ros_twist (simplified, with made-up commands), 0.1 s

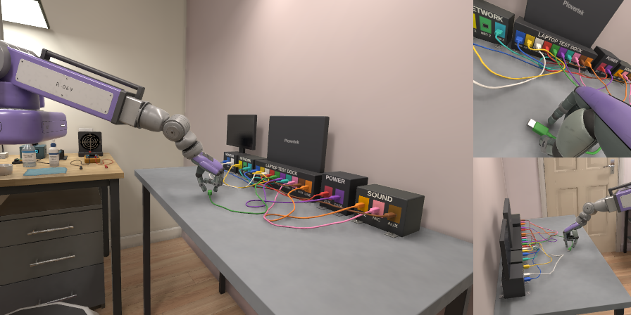R 620 -127 25, 2 22 -98, 97 -25 -4, 6, tips 15 30 122, 15 66 123, 6 36 87, -9 31 78, -19 32 70. Base. Camera 419 -914 248, 34 93 -14, 94 -34 5

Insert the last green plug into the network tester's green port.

twist: {linear: {x: 0.003, y: 0.009, z: -0.030}, angular: {x: 0.00, y: 0.00, z: 0.00}}
gripper: {position: 0.007}
thumb: {thumb_x: 0.000, thumb_y: 0.000, thumb_z: 0.000}
index: {index_x: 0.000, index_y: 0.000, index_z: 0.000}
middle: {middle_x: 0.000, middle_y: 0.000, middle_z: 0.000}
ring: {ring_x: 0.000, ring_y: 0.000, ring_z: 0.000}
little: {little_x: 0.000, little_y: 0.000, little_z: 0.000}
cmd_vel: {linear: {x: 0.000, y: 0.000}, angular: {z: 0.00}}
